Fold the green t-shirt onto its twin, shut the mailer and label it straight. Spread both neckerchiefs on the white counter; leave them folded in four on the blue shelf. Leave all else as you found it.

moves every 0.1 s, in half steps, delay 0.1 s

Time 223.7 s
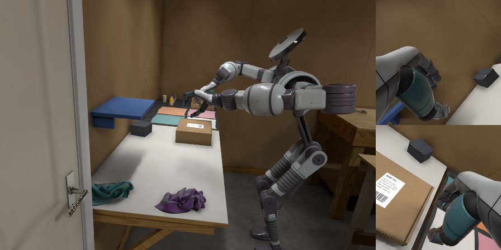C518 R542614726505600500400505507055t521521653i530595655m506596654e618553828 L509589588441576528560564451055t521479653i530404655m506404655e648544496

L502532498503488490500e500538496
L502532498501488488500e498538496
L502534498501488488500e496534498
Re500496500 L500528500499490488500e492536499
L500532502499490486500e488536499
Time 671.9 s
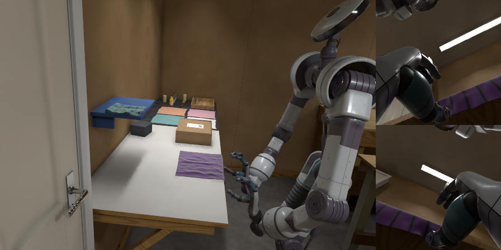C518 R577674609408461493539408502070t521512654i530603655m506603655e671640668 L572675545410461519462592508070t521487653i530397654m506397654e644643464

R478500502 L480502501
R476500502498500500500 L478500502
R474500502 L474500502
R474500502 L472500502
R474500502 L472500502
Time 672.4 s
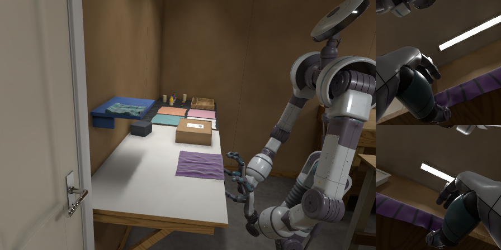C518 R571674610408460494539408503070t521512654i530603655m506603655e667641666 L566676545410461519461592508070t521487653i530397654m506397654e641643466

R476500502 L476500502
R478498502 L478500502
R482500501 L480500501
R488500499 L484498501
R494496498 L492496501
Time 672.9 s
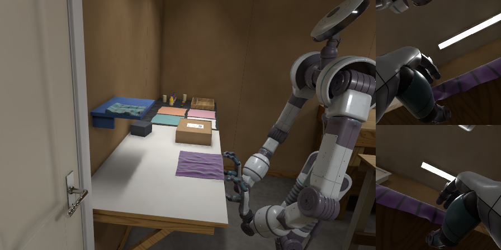C518 R565674610408461494539408503070t521512654i530603655m506603655e663641664 L560676546410461519462592508070t521487653i530397654m506397654e638643468

R498492500 L498494500
R500490502 L500492500
R500488500 L500488498
R500488500 L500486498
R500490500 L500490500
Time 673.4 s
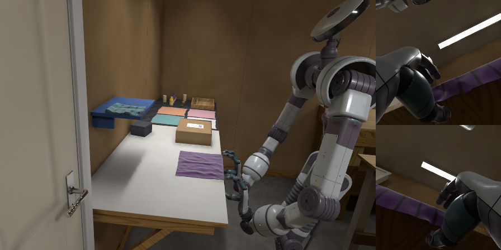C518 R564672610408461494539408503070t521512654i530603655m506603655e663641666 L560673546410461519462592508070t521487653i530397654m506397654e637643467

hold
R500498500
L500500500
hold
L500498500
R500498500 L500496500
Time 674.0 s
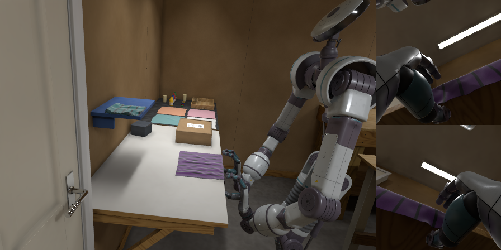C518 R564671610408461494539408503070t521512654i530603655m506603655e664640667 L560672546410461519462592508070t521487653i530397654m506397654e637642466

R500494500 L500494500
R500490500 L502492500
R502488500502500500500 L504488500
R504488500 L506486498
R506488500 L506486498
